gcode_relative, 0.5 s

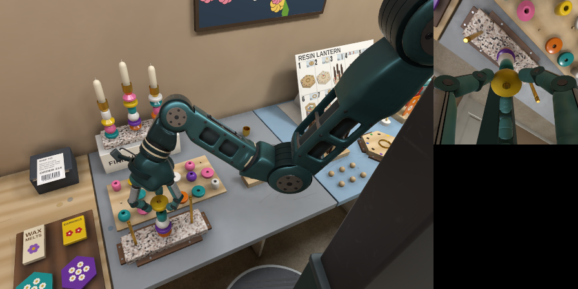R 120 410 174, 0 -1 -100, 55 -84 1, 40, tips 0 -27 152, 25 14 152, -25 15 152. Base. Camera -283 315 730, 73 -7 -68, -7 -100 3

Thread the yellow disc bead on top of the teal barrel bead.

G91 G1 X0.2 Y0.3 Z-27.9 A0.0 B0.0 C0.0 S25.0
M100 (thumb) 0.0 2.6 -1.2
M100 (index) -3.1 -1.8 -1.2
M100 (middle) 2.2 -1.8 -0.7
